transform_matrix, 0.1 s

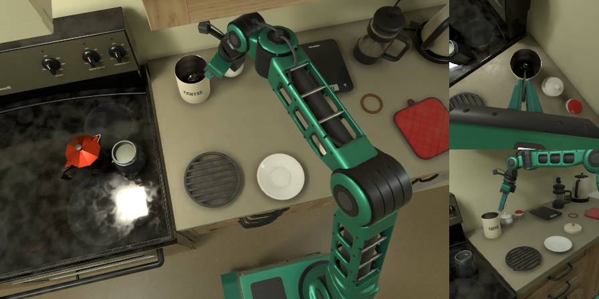R 937 160 175, 27 27 -92, 70 -71 0, 10. Camera 415 236 1023, 31 -7 -95, -22 -98 0
matrix: 0.656 0.703 0.273 0.937 0.649 -0.711 0.271 0.160 0.385 -0.001 -0.923 0.175; gripper: 0.010

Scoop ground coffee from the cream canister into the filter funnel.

matrix: 0.692 0.704 0.160 0.947 0.687 -0.710 0.152 0.170 0.220 0.005 -0.975 0.172; gripper: 0.000
